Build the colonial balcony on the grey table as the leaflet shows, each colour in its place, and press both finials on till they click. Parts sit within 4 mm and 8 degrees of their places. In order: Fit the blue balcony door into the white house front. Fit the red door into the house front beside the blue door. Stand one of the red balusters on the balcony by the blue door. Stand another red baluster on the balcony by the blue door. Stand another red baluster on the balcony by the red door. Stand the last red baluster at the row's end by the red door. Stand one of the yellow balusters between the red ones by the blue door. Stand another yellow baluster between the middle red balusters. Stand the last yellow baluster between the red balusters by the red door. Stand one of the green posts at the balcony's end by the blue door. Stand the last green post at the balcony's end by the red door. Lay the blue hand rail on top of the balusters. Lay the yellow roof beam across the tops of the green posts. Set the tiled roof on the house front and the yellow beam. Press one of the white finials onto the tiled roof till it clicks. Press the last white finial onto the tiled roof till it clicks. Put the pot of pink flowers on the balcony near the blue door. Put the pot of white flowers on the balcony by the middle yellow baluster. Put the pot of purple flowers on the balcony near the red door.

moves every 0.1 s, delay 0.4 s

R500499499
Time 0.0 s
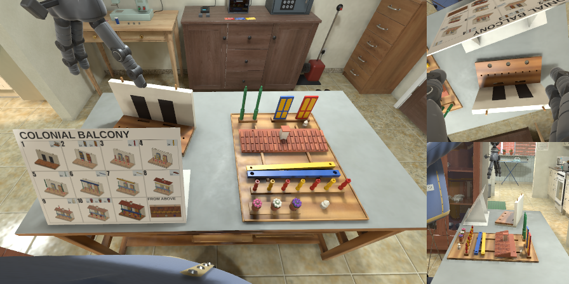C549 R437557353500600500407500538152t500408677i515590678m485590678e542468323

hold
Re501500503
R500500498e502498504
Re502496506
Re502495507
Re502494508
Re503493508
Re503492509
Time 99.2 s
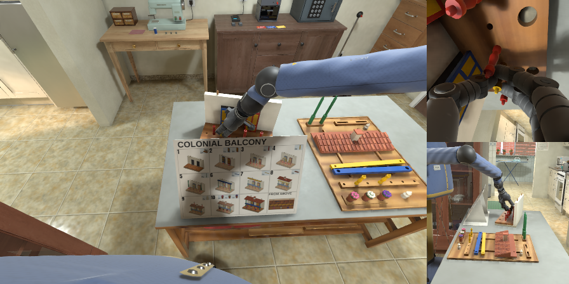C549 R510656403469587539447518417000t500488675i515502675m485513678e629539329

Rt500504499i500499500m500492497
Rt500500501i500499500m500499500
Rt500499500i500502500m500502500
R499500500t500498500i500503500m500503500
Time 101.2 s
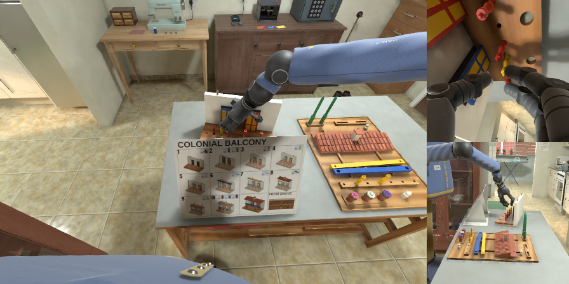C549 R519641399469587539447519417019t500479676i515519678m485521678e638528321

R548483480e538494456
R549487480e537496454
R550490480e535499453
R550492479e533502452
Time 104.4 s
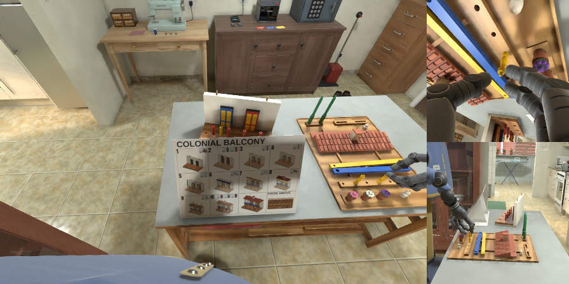C549 R666651341469587538447518417019t500479676i515520678m485521678e693543203

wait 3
R499507499
R499516500
R499519500
R499515500
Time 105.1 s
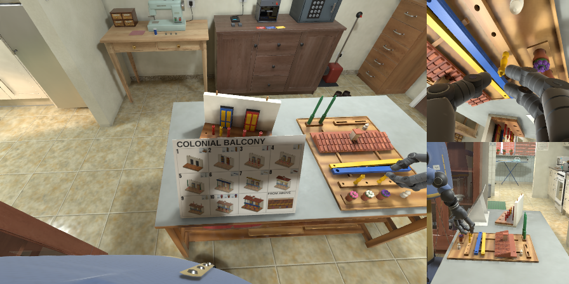C549 R665651341469587538447518417019t500479676i515520678m485521678e693543203

R499507499
hold
R498498499
R498498499500500499500
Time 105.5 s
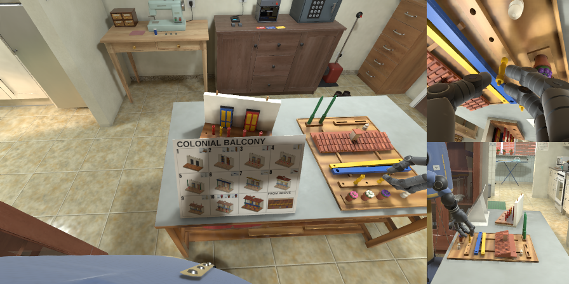C549 R666658341469587538447517417019t500479676i515520678m485521678e693545205

hold
hold
Rt500504500i500496500m500495500
Rt500505500m500494500
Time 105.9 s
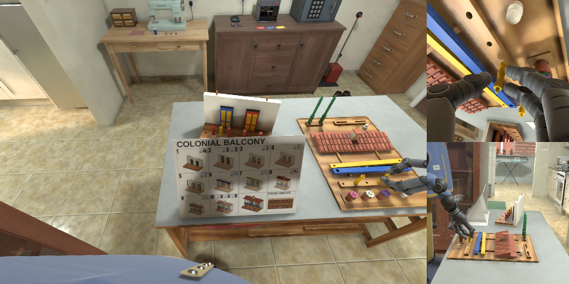C549 R666659341469587538447518417019t500479676i515520678m485521678e693545205

Rt500505500i500496500m500494500
Rt500505500i500496500m500494499
Rt500505500i500496500m500494499
Rt500499500i500496500m500499500
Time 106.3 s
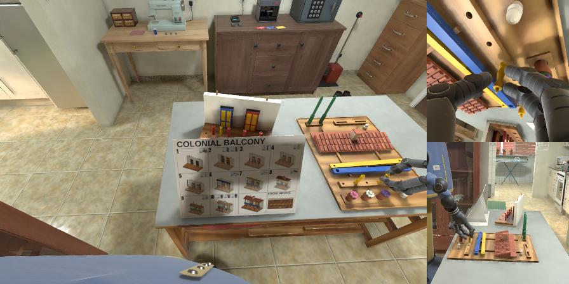C549 R666659341470587538447518417013t500482676i515518678m485517678e693545205

Ri500495500
R499499500i500495500
Ri500495500
Rt500503499i500499500m500497499
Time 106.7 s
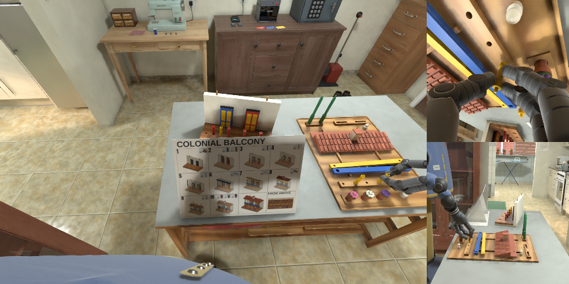C549 R666659341470587538447518417006t500485677i515513678m485514679e693545205

Rt500509497i500497498m500493497
Rt500513495i500494496m500489496
Rt500512495i500493496m500488495
R499497499m500487495
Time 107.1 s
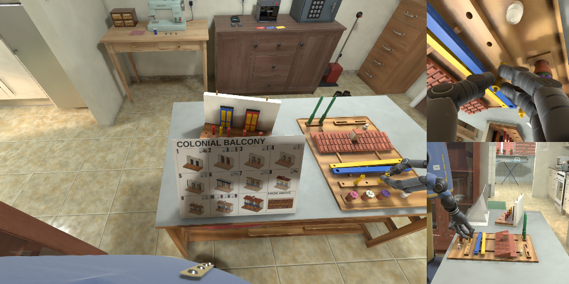C549 R666659341470587538447518417005t500483677i515508678m485514679e693545205

R499495499i500497499m500486494
R498486500e500496498
R497477500e499494498
R491468503e500492497
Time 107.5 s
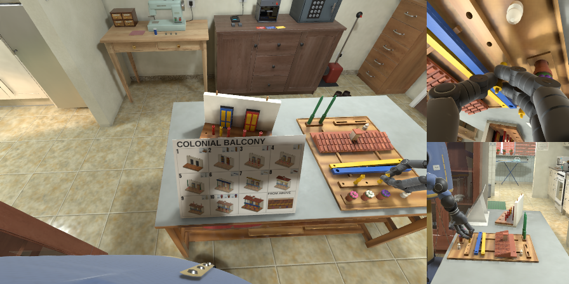C549 R666659341470587538447518417000t500488675i515503674m485514678e693545205

R482466506e500491501
R468468512e500490511
R457473517e500490520
R450479520e500489527
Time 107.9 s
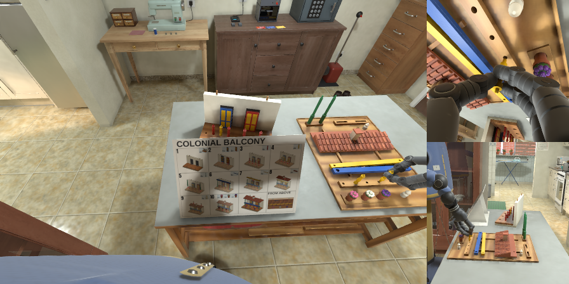C549 R664651342470587539447518417000t500488675i515502674m485514678e692543203

R448484521e500491529
R448487521e499490531
R449489521e498492534
R447490521e496490538
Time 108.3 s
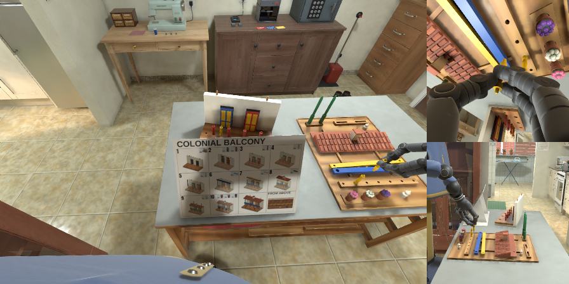C549 R648640348470587538447518417000t500488675i515502674m485514678e693538210

R447490521e495490539
R448491521e493492541
R447491522e492492542
R448492521e490492543
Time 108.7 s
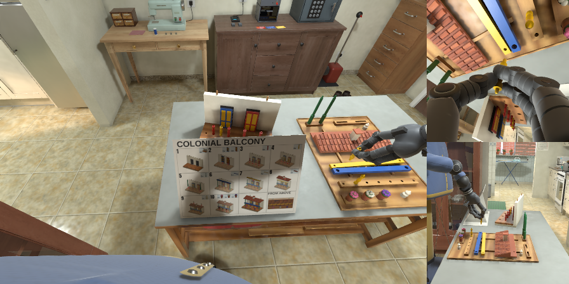C549 R627635357470587538447518417000t500488675i515502674m485514678e691533226

R448491521e489492542
R447491521e486493545
R447491521e483493546
R448491522e481492546
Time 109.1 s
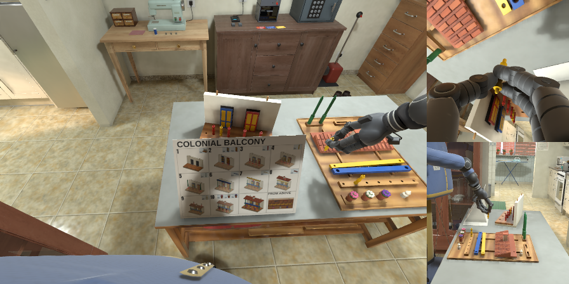C549 R605632366470587538447518417000t500488675i515502674m485514678e687528245

R447492521e479493546
R447491521e477492545
R448491521e475493544
R447492521e473494544
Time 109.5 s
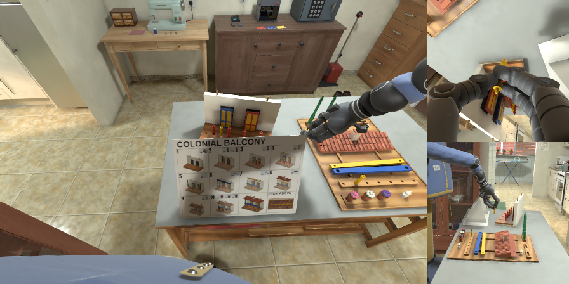C549 R584629376470587538447518417000t500488675i515502674m485514678e680524266

R447494522e471497544
R447497522e469500544
R448501521e468501542
R449508520t500508497m500485494e467505541
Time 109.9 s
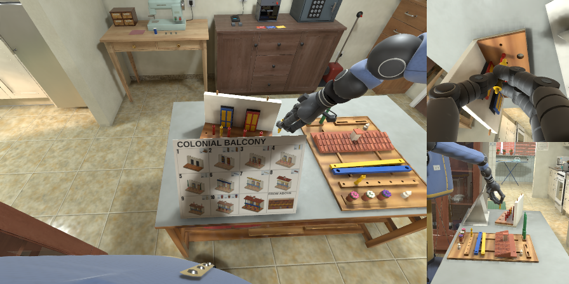C549 R562626385470587538447518417000t500488675i515502674m485514678e668519286

R453517519e467512539
R465529514e477522530
R477537509e485528522
R486538505501501501500e493529514
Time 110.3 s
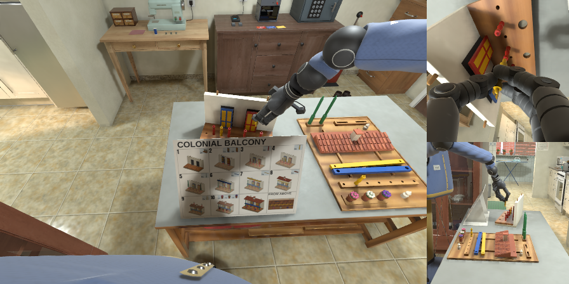C549 R540628394470588538447518417000t500488675i515502674m485513678e653519305

R490534503e493527512
R494525501501500500500
R497516500
R499508499
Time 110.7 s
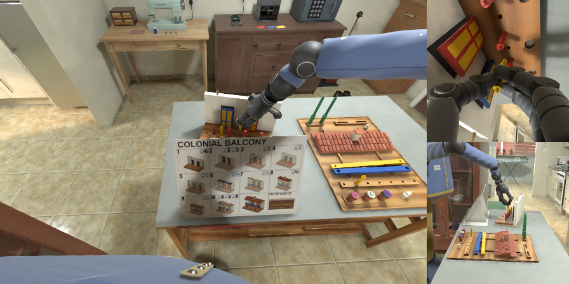C549 R529642399470587538447518417000t500488676i515502674m485513678e644528316

R500502499
hold
hold
hold
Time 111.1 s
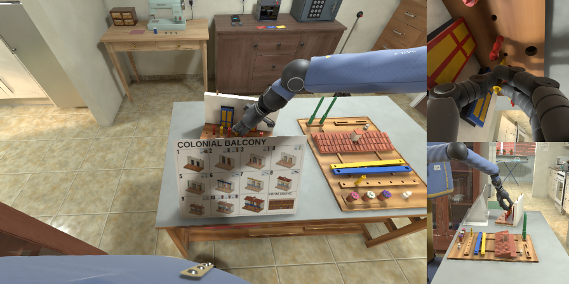C549 R528650399470587539447518417000t500488676i515502674m485513678e643534318

R499502499501500500500
R499504499
R499505499501500500500
R499504500
R499505500
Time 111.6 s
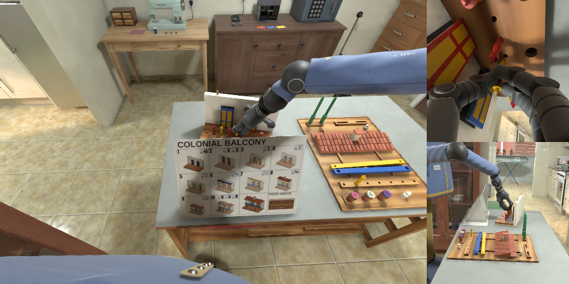C549 R528650399470587539447519417000t500488676i515502674m485513678e644535318

R499505500
R499505499
R499505499
R499505499
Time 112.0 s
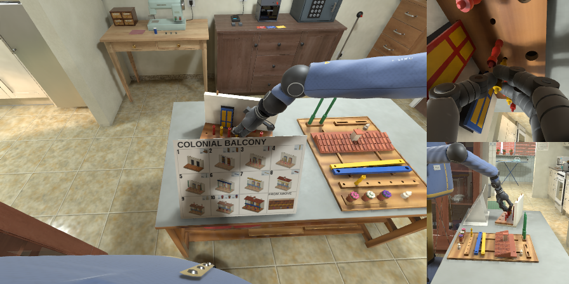C549 R528653399469586540447519418000t500488676i515502674m485513678e644537318

R498505499m500484493
R498503499
R499501499
hold
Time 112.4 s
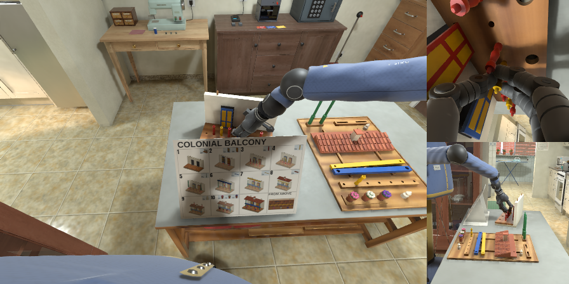C549 R528655399470586540447519418000t500488676i515502674m485513678e644539318

hold
hold
hold
Rt500507498m500487495
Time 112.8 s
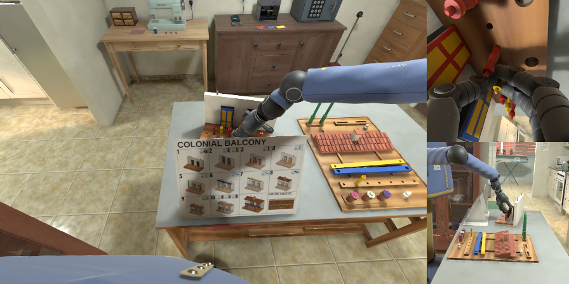C549 R528657399470586540447519418000t500488676i515502674m485513678e644539318

Rt500503499i500499500m500495498
Rt500499500i500501500m500501500
Rt500498500i500502500m500502500
Rt500497500i500504500m500503500
Rt500496499i500505500m500504499
Rt500493500i500512502m500505500
